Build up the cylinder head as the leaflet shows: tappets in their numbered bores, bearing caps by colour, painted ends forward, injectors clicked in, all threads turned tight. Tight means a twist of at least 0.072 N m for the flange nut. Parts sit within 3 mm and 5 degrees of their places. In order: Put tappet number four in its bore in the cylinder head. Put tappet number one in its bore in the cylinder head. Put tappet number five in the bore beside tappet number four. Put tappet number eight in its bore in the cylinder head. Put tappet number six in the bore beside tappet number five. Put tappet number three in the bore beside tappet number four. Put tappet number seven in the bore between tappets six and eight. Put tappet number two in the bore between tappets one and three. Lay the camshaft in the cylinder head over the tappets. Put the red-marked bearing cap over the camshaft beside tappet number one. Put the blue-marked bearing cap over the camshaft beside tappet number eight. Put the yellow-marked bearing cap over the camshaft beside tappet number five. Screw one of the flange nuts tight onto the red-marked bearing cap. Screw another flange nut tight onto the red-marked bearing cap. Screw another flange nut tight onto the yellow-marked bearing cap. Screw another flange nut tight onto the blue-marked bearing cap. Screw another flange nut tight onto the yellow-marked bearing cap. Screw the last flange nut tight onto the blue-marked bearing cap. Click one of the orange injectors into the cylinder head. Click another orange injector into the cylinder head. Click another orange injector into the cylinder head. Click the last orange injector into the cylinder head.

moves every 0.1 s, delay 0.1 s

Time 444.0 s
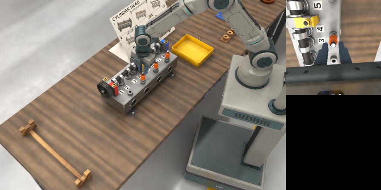C553 R502776499500600500581500441023e576667497

R537489533499489500500
R542494538500489500500
R542498538500489499503
R542501538500490499500
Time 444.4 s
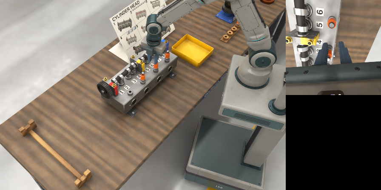C553 R517772512499600500589501455023e588659504

R542502538500490499500
R542502538500491500500
R541502538500491500500
R542504538500491499500
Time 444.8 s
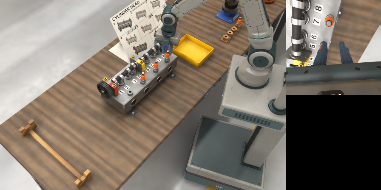C553 R533773526500600500594500466026e596656507

R542505537500491499503
R541505537500491500500
R541505537500491500500
R541505538500491500500
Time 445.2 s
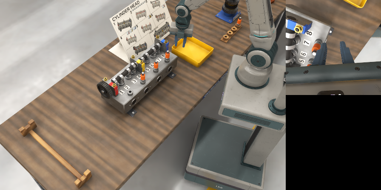C553 R551775542500600500598500479029e605653512

R541505538500491500500
R541506537500491500500
R541506537500491500500
R541507537500491499500e512502519
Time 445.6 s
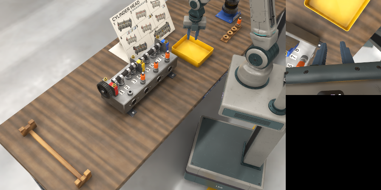C553 R570777560499600500600501494029e612653518

R541507538500491499500
R541507538500491500500
R541507538500491500500
R541508537500491500500
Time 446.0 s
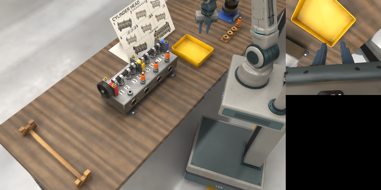C553 R586780574500600500600500505029e616654525

R541508537500491500500
R541508538501491500500
R541508538501491500500
R540508537500491500500
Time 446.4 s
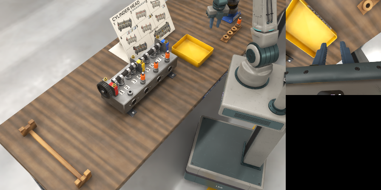C553 R604783589500600500598500518029e621657535

R540509537500491500500
R541509538500491500500
R541509537500491500500e523516526
R541509537501491500500e524517525
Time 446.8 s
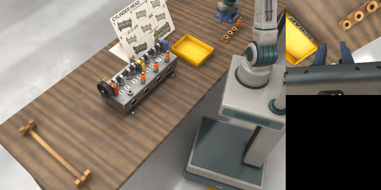C553 R621787605500600499595501531029e629663547

R541509537501491500500e524519525
R540510538501490500500e524522525
R540511538500489500500
R541511537500489500500
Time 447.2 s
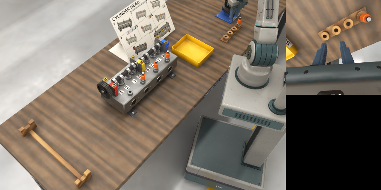C553 R639791621500600500590501544029e639671557

R537512534501489500500
R526514524501491500500
R514516513500493499500
R505514505
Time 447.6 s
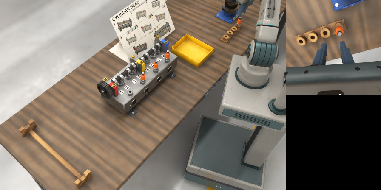C553 R655797635500600500581501559029e649683567

R501512501501499500500
hold
R500502499
hold
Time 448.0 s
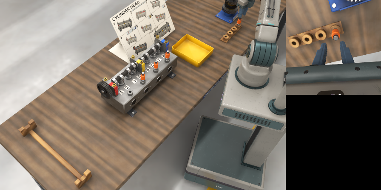C553 R656801635500600500580500560029e650685568

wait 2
R500499500
R500492500
R500485502
R500478505
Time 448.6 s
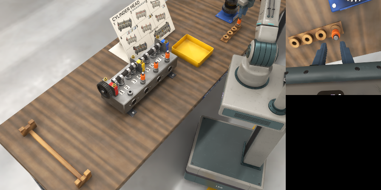C553 R655800635500600500580500560029e650684568

R500478508
R500497507
R500519504
R500525501
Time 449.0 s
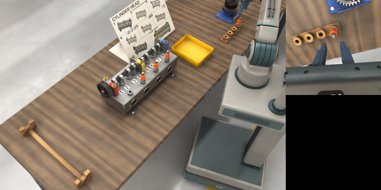C553 R655793638500600501580500560029e649683567

R500516500
R500507499
hold
hold
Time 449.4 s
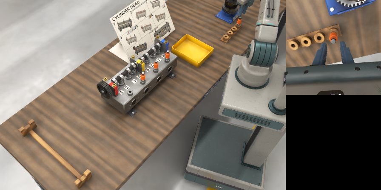C553 R655801638500600500580500560029e650687570

hold
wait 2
R500505500
R500511500
R500516500
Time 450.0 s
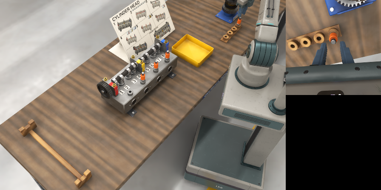C553 R656803638500600500580500560029e650688571

R500518501
R500514500
R500509500
R500503500
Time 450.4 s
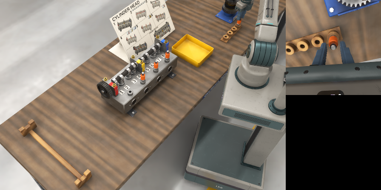C553 R656809638500600500580500560029e650691573

R500501500
R500500500500500500477
hold
hold
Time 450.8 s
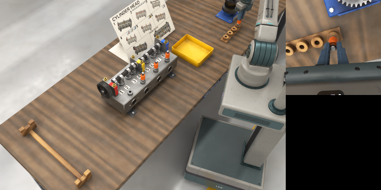C553 R656810638500600500580500560011e650692573

hold
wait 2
R500492500
R500482500
R500466500
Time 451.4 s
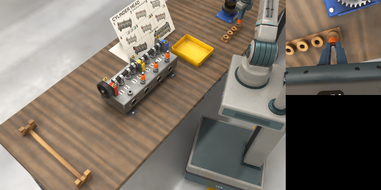C553 R656806638500600500580500560011e650690572

R498456498
R490458490
R481468481
R470477472
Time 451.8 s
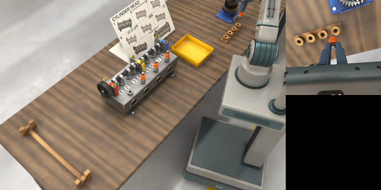C553 R653791636500600500580500560011e648682566

R463481465
R460484461
R460484461
R460485462e485478472
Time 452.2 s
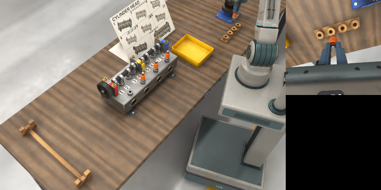C553 R635783619500600501580500560011e638667552

R460486462
R460486461
R460486461
R460486461
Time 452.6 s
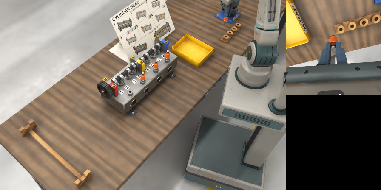C553 R618777603500600501580500560011e632658539

R460487461
R459488461499500499500
R459488462
R460488462
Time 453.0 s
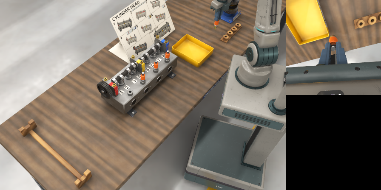C553 R600772587501600500580499560011e626653527

R460488461
R460488461
R459489462
R459490462
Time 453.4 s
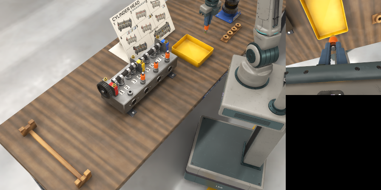C553 R583767571500600500580500560011e623650517

R460490462
R460490461
R459490461
R459491462501500500500
